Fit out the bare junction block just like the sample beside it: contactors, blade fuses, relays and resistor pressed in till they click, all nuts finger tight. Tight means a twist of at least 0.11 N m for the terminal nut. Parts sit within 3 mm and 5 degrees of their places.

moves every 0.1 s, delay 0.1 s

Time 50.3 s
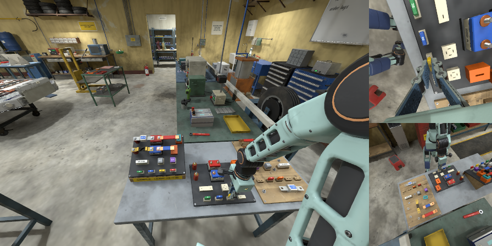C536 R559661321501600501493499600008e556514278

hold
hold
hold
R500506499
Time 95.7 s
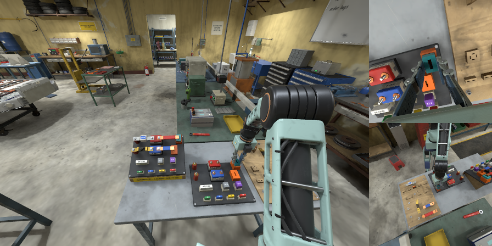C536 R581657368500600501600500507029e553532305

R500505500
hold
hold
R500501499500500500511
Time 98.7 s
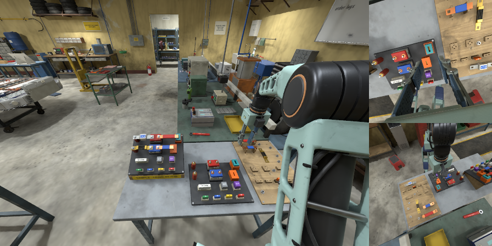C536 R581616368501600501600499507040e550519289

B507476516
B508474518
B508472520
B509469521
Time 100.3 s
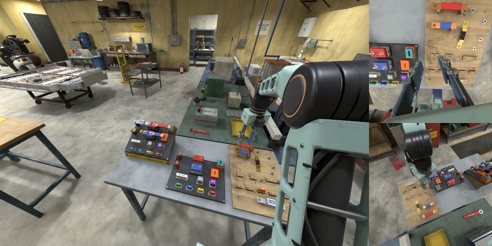C536 R581616368501600501600499507040e549519289

B509468522
B508471520
B508474518
B507476517
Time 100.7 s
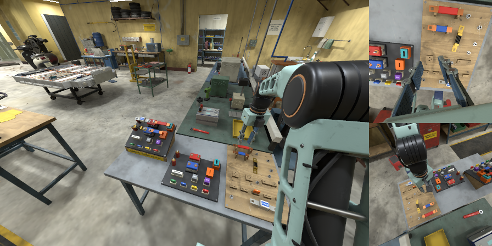C536 R581616368501600501600499507040e549519289

B506479515
B505482512
B504486510
B503489508
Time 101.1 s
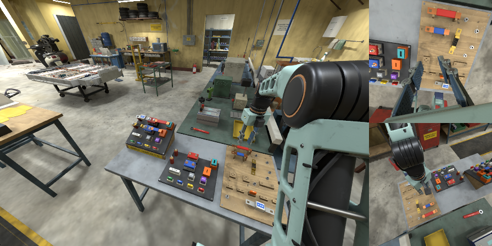C536 R581616368501600501600499507040e550519289

B502492505
B501496503
hold
hold
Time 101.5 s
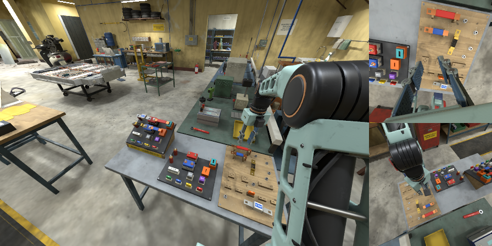C536 R581616368501600501600499507040e550519289

hold
hold
R505508506500493500500
R510516514500485500500
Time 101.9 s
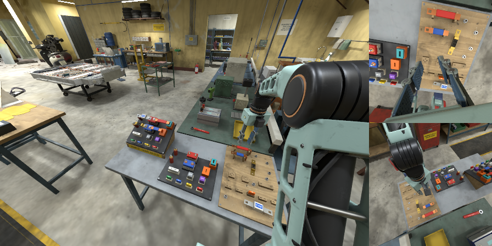C536 R581616368501600501600499508040e550519289

R517526522499477500500
R521532528500471500500
R523536530500468500500
R523536530501468500500
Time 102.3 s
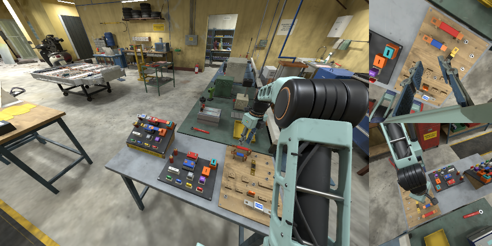C536 R589628378500600500590500544040e557528299

R523536530501468500500
R523536529501468500500
R521535527501470500500
R517531523502473500500
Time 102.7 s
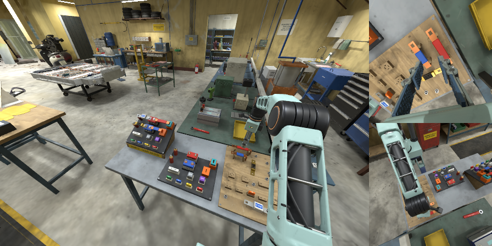C536 R598643391500600499559501580040e567545312

R511524516502480499500
R507516509501487499500
R503508504
R501502501501498500500
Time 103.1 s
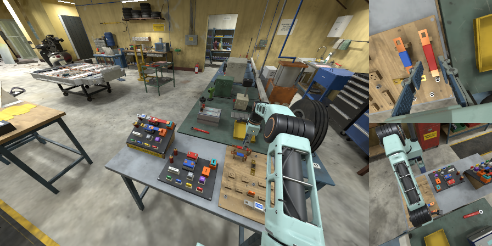C536 R603653396500600499536500593040e573558318

hold
R499499500
hold
hold
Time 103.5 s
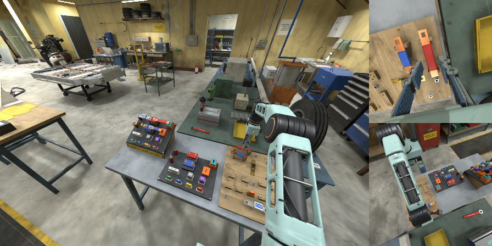C536 R603653397500600500535500594040e573558318

R500500501
R499500501
hold
hold
hold
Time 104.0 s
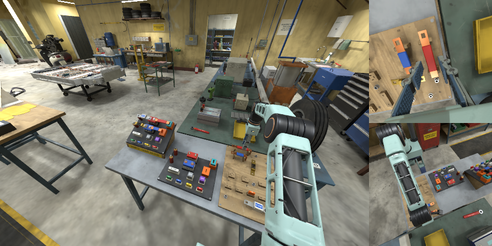C536 R603653397500600500535500594040e573558318

R501507500500501500500
R501514500
R501515500
R500511500
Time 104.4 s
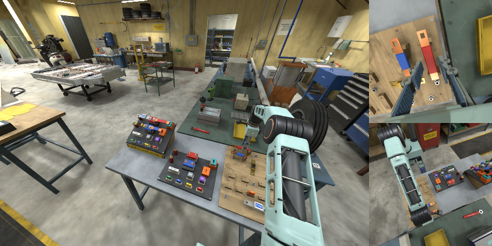C536 R603657397500600500536500593040e573560318

R500507499
R500504500
hold
hold
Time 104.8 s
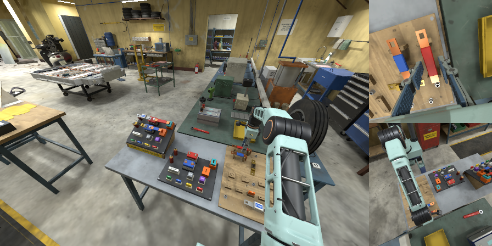C536 R603659397500600500536500593040e574561319

R500500500500500500460
hold
hold
hold
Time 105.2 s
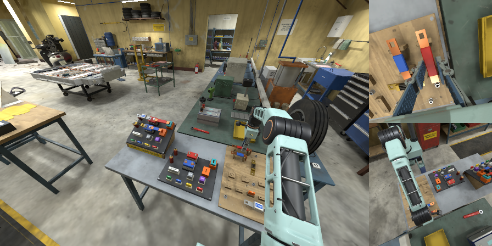C536 R603659397500600500536500593023e574561319

hold
hold
hold
hold
R500489500
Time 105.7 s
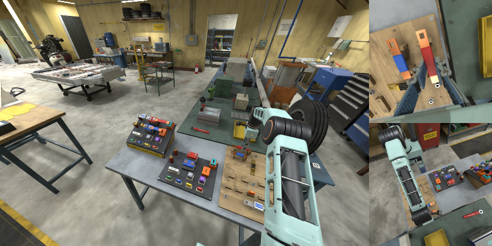C536 R603659397500600500536500593022e574561319

R500476500
R500461500
R500451500
R499447499
